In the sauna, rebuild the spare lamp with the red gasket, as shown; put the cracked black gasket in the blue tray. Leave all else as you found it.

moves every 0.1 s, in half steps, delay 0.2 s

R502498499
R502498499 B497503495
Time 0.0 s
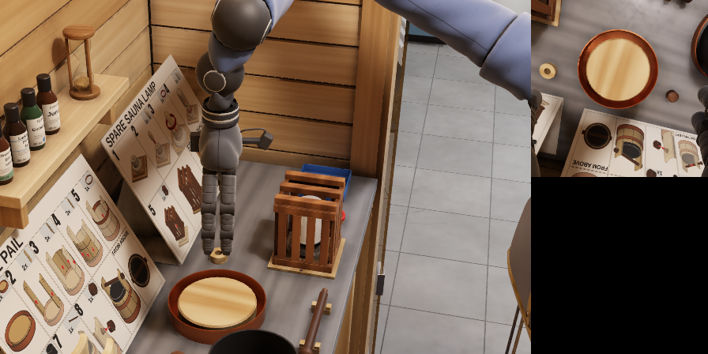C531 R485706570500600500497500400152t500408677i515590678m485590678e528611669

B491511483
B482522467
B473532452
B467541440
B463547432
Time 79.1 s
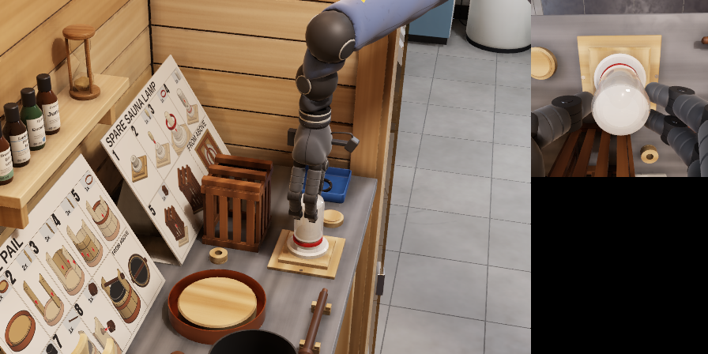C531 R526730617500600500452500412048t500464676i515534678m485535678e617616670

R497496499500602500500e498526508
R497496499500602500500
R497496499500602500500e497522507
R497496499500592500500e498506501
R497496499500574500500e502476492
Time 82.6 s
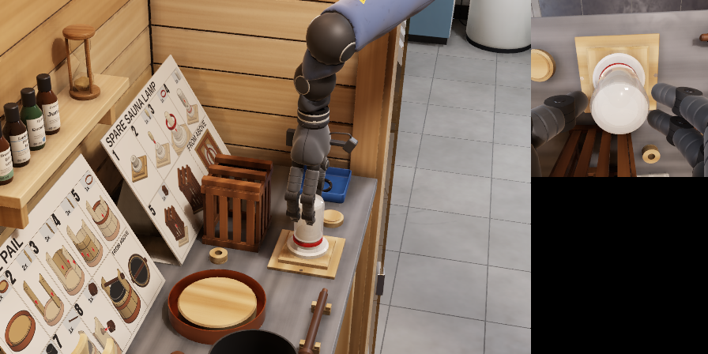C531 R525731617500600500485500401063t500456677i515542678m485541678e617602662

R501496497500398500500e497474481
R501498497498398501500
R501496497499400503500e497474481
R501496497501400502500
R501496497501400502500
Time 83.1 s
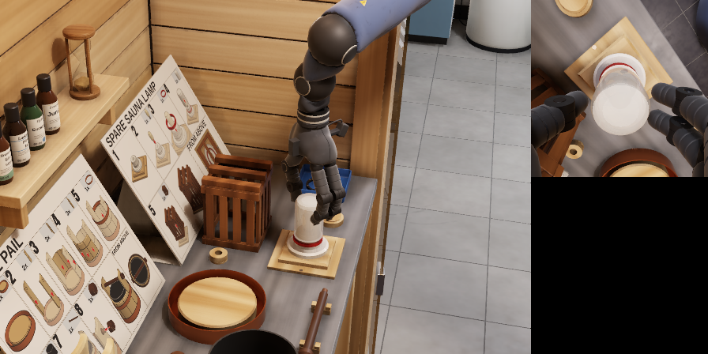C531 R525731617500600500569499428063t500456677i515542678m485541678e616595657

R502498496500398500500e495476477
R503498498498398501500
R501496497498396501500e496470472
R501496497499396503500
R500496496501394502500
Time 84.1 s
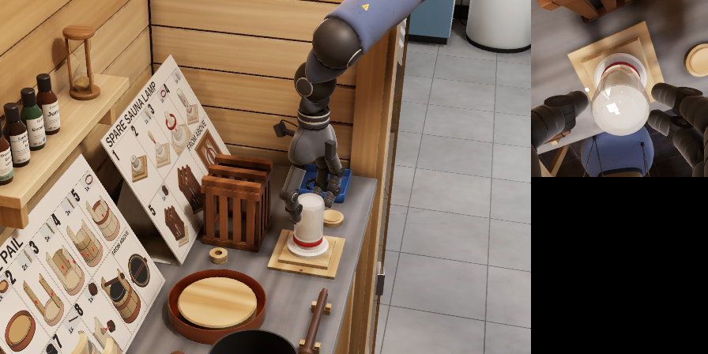C531 R525731617500600500549500587063t500456677i515542678m485541678e614579642

R500498500501458502500e503528531
R501498497500482500500
R500498496500496500500
R500496496
Rt500501500i500499500m500499500
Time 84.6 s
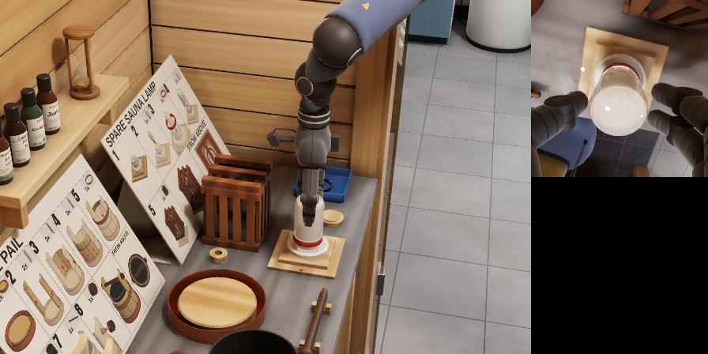C531 R525731617500600500507500600063t500456677i515542678m485541678e614582645

Rt500505500i500495500m500495500
hold
Rt500505500i500495500m500495500
Rt500506500i500495500m500495500
Rt500501500i500495500m500495500
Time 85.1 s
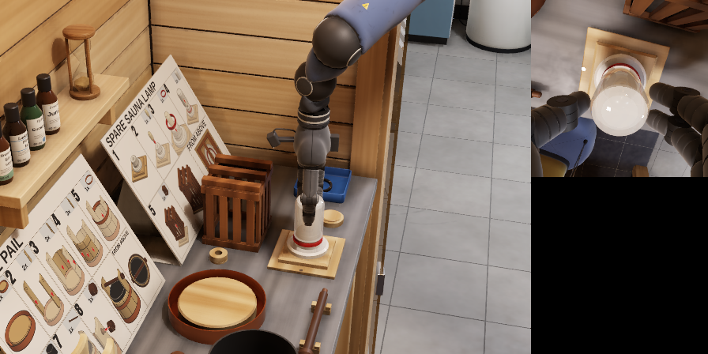C531 R525731617500600500507500600055t500460677i515538678m485537678e614582645

Ri500495500m500501500
Rt500506498i500497499m500497499
Rt500512497i500494498m500493498
Rt500517495i500490497m500489497
Rt500517496i500489497m500489498
R502496499500512500500m500489498e501522523
R502496499500534500500e505550549
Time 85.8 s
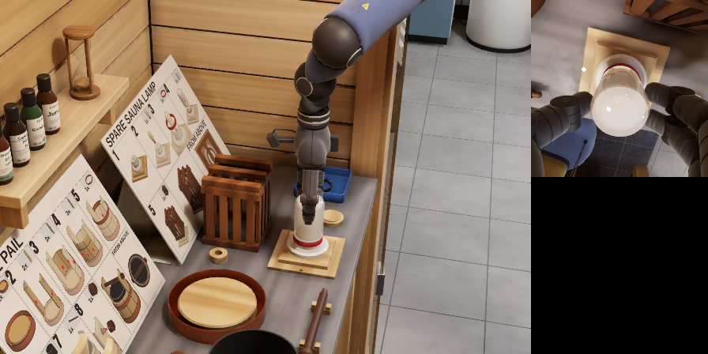C531 R525731617500600500507500600049t500463676i515534678m485535677e614582645

R502496499500562500500t500515497m500488498e507560555
R502496499500584500500
R502496499501598497500
R501496497501602497500
R501496497502602499500e499534524
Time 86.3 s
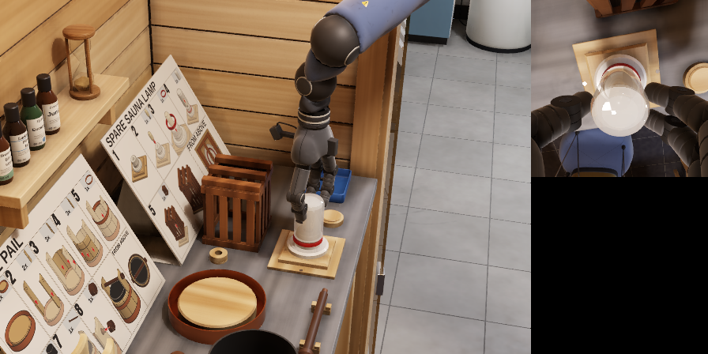C531 R525731617500600500561500579049t500463677i515534678m485535678e616593656

R502496499500602500500
R502496496500602500500e498530520
R501496497502602499500
R501496497501602497500
R501496497501602497500e500532519
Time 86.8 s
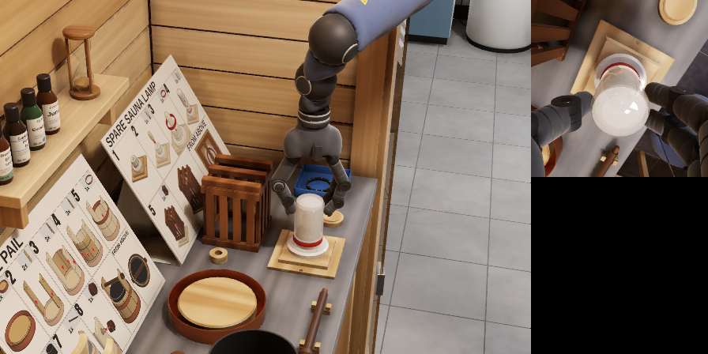C531 R525731617500600500600500498049t500463677i515534678m485535678e617601662

R501498497502602499500
R501496497502602499500e497528514
R501496497499602498500
R500498496499602498500e497530514
R500496496499602498500
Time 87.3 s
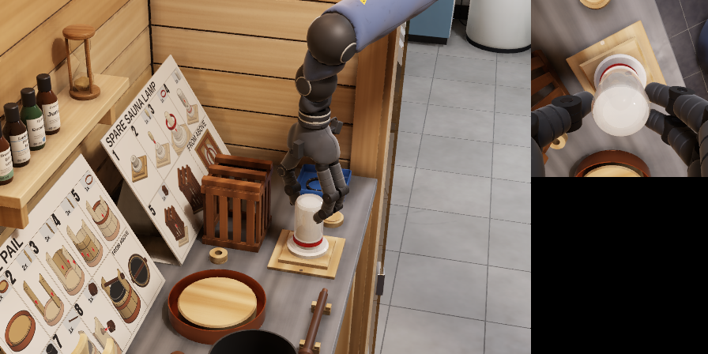C531 R526731617500600500559500419049t500463677i515535678m485536678e617608666

R498496497502602499500
R498496497502602499500e496526509
R498496497500602500500
R499496498499602498500e500526512
R497496499499602498500
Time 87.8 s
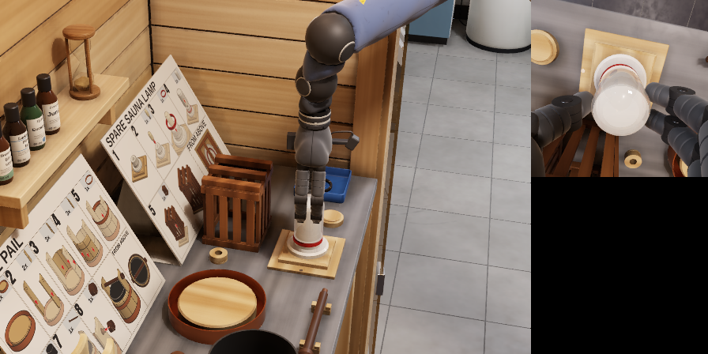C531 R526731617500600501471501404049t500463677i515535678m485536678e617615669

R497496499500602500500e495526508
R497496499500602500500
R497496499500602500500e498524508
R496496500500602500500
R497498499500594500500e499508503
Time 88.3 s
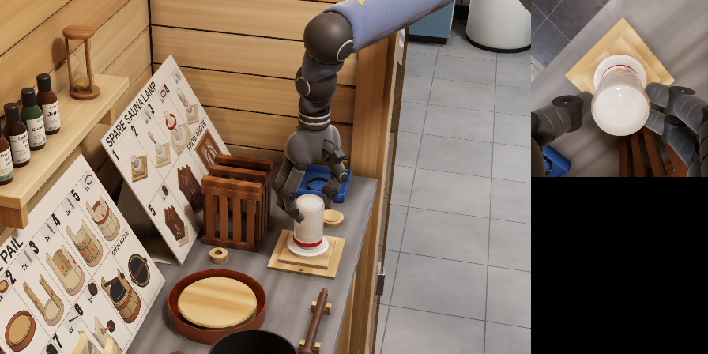C531 R526731617500600500406500466049t500463677i515534678m485535678e617621671

R498496501500574500500e500480493
R498496501501550502500e501466487
R498496501501524502500
hold
R498496501500500500500
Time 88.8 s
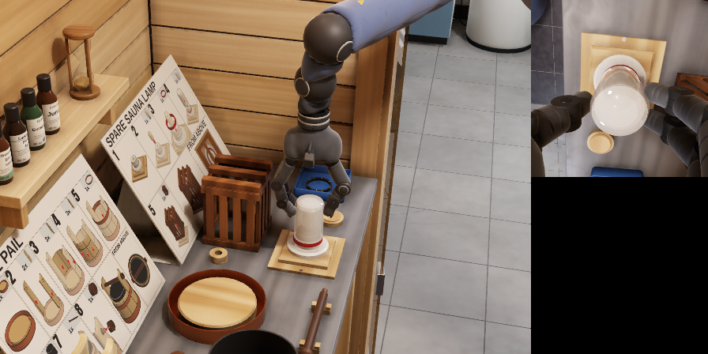C531 R526731617500600500403500523049t500462677i515534678m485535678e617617670

hold
hold
R501496497500500500500
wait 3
R501496497500500500500
hold
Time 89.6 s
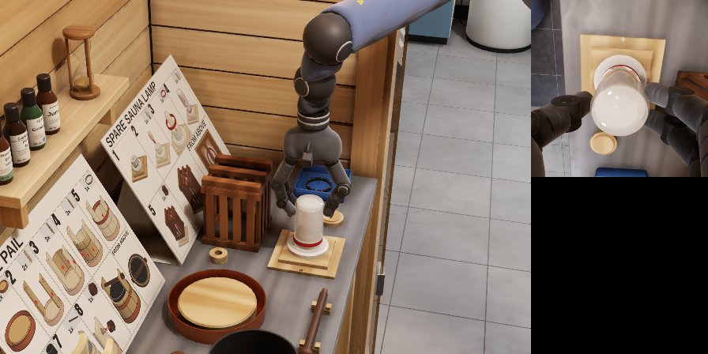C531 R526731617501600500403501524049t500463677i515534678m485535678e616617670

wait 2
R500496500501498502500t500512497i500493499m500492498e501494497
R499496503501496502500t500504499i500498499m500497499e502486496
R499496503501496502500t500499500i500501500m500501500e501492497
R498496501500492500500t500498500i500502500m500502500e500498500
R500498500500476500500t500498500i500503500m500504500e502496499
R502498499500456500500t500497500i500505500m500505500
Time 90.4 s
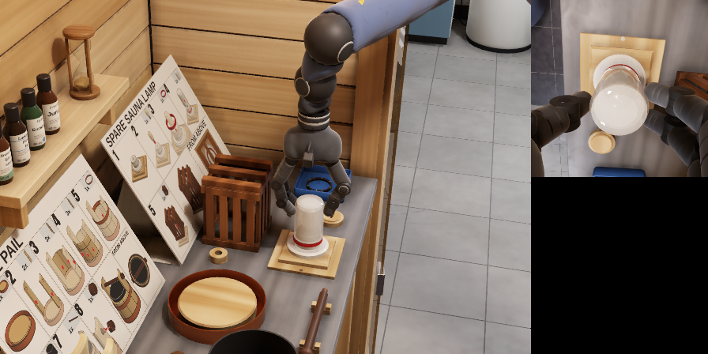C531 R525731617500600500402500521052t500460677i515535678m485535678e617615669

R502498496500430500500t500496499i500506500m500505500
R501496497501410502500t500498499m500504500e499482491
R501496497501400502500t500499500
R501496497500398500500e500476488
R502498496500398500500
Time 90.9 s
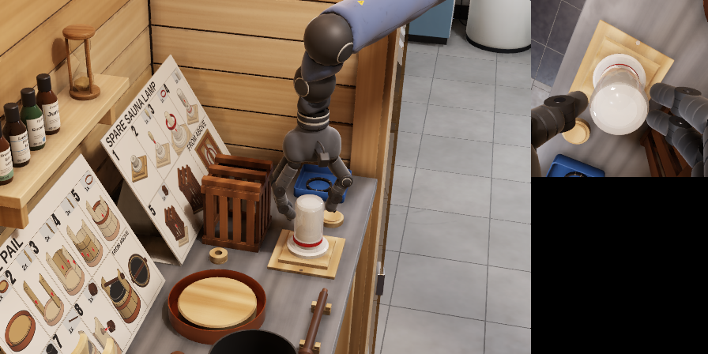C531 R525731617500600500406500465063t500456676i515541678m485541678e617610667

R501496497498398501500t500501500e499476487
R501496497498400501500
R501496497501398502500e498476485
R502498499501398502500
R501496497501400502500e498474482
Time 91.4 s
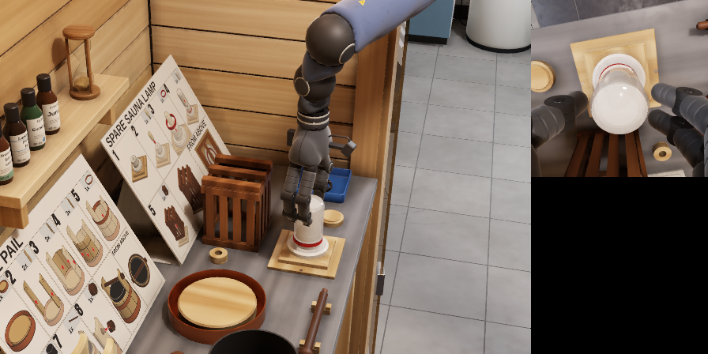C531 R525731617500600500471500404063t500456677i515541678m485542678e616604663

R501498497500400500500
R501496497500398500500e497474481
R501498497498398501500
R501496497499398503500e500472481
R503496498501400502500
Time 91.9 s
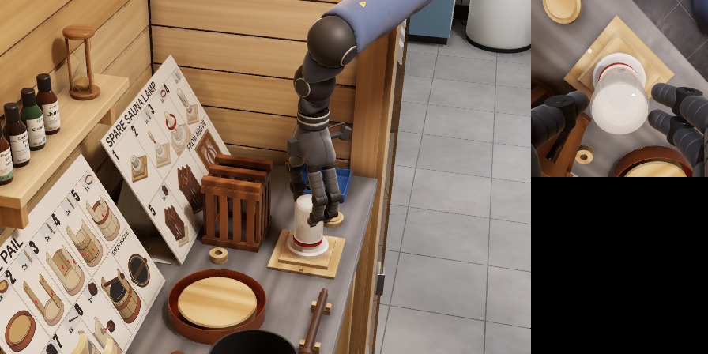C531 R525731617500600500559500419063t500456677i515541678m485542678e616596658

R501496497501400502500e494472475
R501498497500398500500
R501498497498396501500e493474474
R501496497498396501500
R502496496499396503500
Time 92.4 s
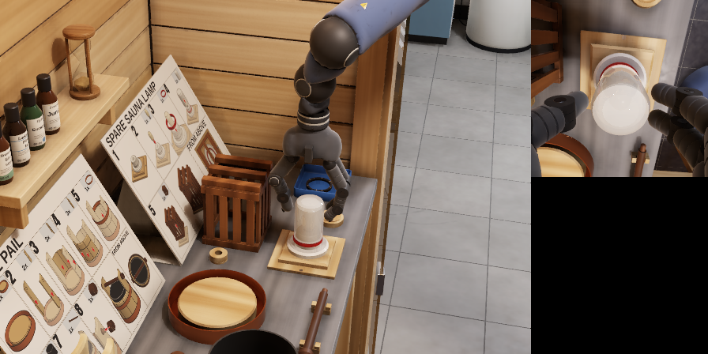C531 R525731617500600500600500499063t500456677i515541678m485542678e615588651

R502496496499394503500e492474469
R502498499501394502500
R501498497501398502500
R501496497500404500500e494490483
R501496497498420501500e500510507
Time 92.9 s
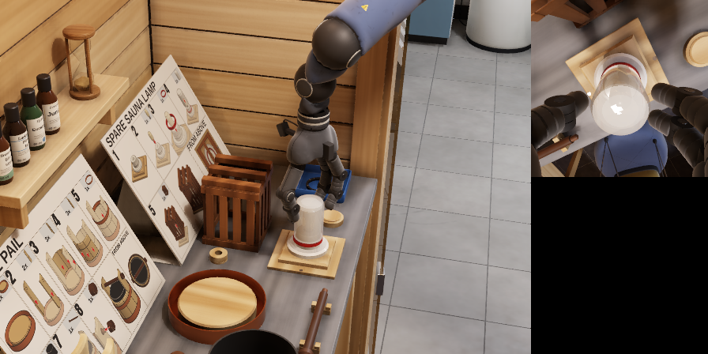C531 R525731617500600500559500581063t500456677i515541678m485542678e613580642

R502498499498440501500e505528530
R503498501500464500500e502526529
hold
hold
hold
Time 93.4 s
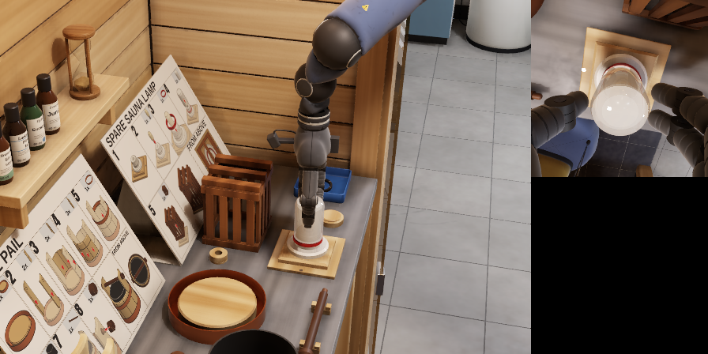C531 R525731618500600500507500600063t500456677i515541678m485542678e614583646

Rt500504500i500497500m500497500
Rt500505500i500495500m500495500
Rt500505500
Rt500505500i500495500m500495500
Rt500501500i500496500m500495500
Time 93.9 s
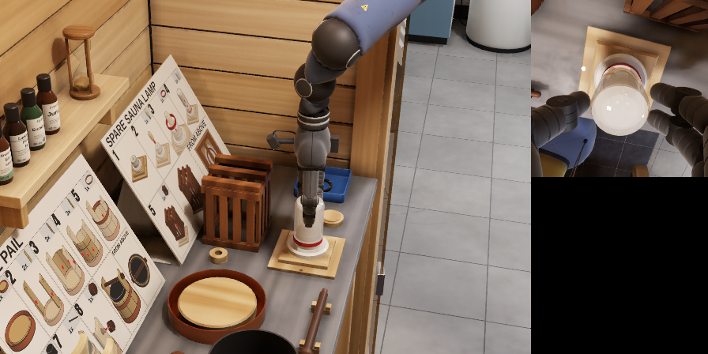C531 R525731617500600500507500600056t500460677i515538678m485539678e614583645

Ri500496500m500495500
Rt500503499i500499500m500499500
Rt500512498i500494499m500494499
Rt500519495i500489497m500489497
Rt500522494i500486496m500485496
R501496497500502500500t500520494
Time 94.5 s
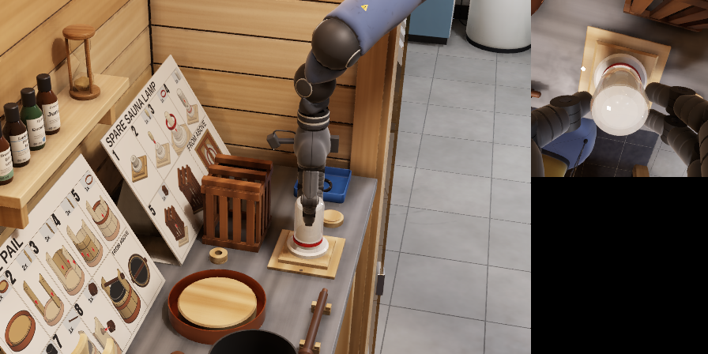C531 R525731617500600500507500600049t500463677i515535678m485535678e614583645

R499496498500520500500t500521494i500485496m500484496e502530529
R499496498500542500500e507562560
R500496500500566500500e510596583
R500496500502586499500e507590571
R500496500502598499500
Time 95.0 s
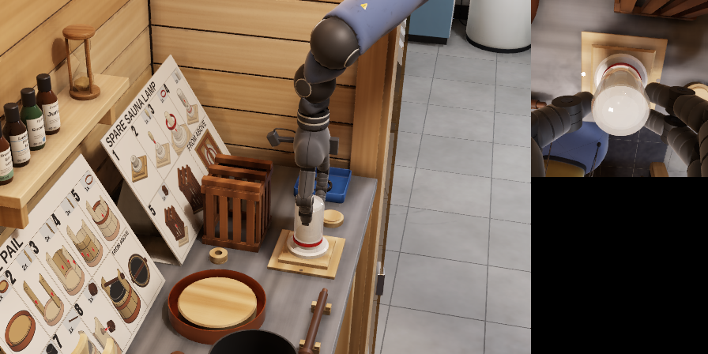C531 R525732617500600500534500594048t500464676i515534677m485534678e616593656

R501496497502600499500
R502496499502598499500e500530519
R502496499502598499500
R502496499502598499500
R502496499500598500500e498528515
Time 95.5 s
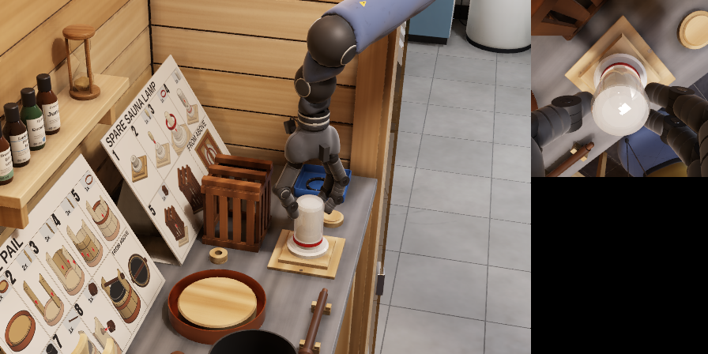C531 R525732617500600500594500534048t500464676i515534677m485534678e617604663

R502496499500598500500
R502496499501598497500
R502496499501594497500e495516503
R501496497501592497500e497504499
R501496497502592499500
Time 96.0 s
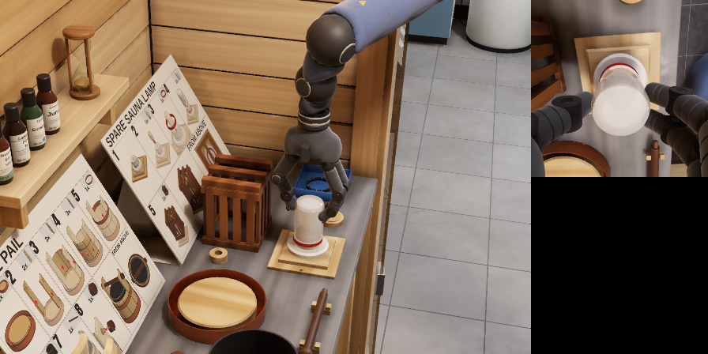C531 R525732617500600500586500449048t500464676i515534677m485535678e617610667

R501496497500594500500
R501496497499598498500e499528513
R501496497499598498500
R501496497501598497500
R499496498500598500500e498524508
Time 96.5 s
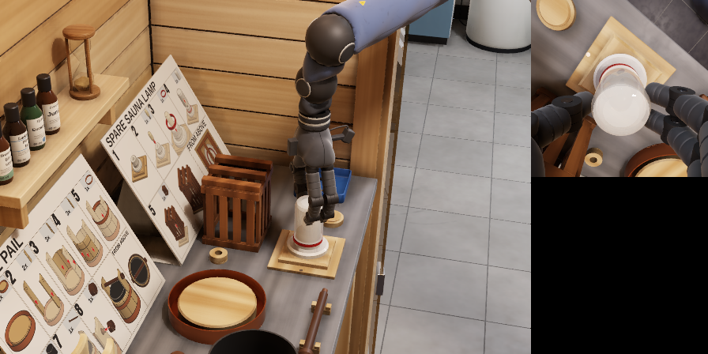C531 R525732617500600500517500401048t500464676i515534678m485535678e617615669

R499496498500598500500
R499494498500598500500
R498496497499588498500e499496498
R498496497500572500500e499470487
R498494497500556500500e499462484
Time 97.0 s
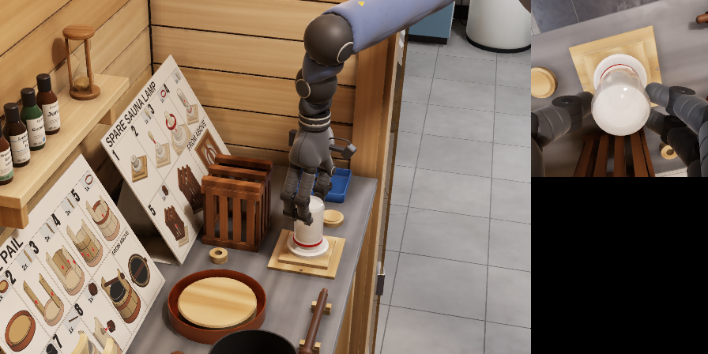C531 R526732617500600500436500424048t500464676i515534678m485534678e617619671

R499494498500544500500e502478492
R497496499500536500500
R497494499500532500500
R497494499498532501500
R497496499498534501500
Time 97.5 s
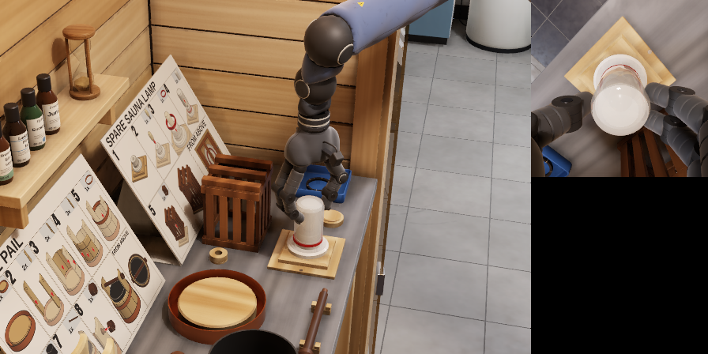C531 R526732617501600500411501455048t500464676i515534677m485534678e616614668

R497496499501534502500e499506503
R497494499501534502500
R499496498500534500500
R501498497500498500500
hold
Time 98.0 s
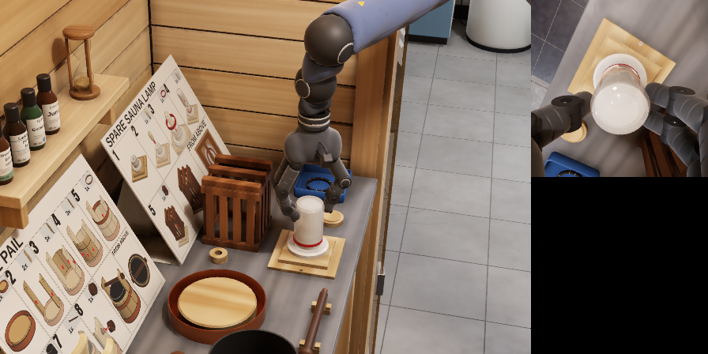C531 R526732618500600500402500482048t500463676i515535677m485533678e617616670

Ri500483496m500488497
hold
hold
R501498497500500500500
hold
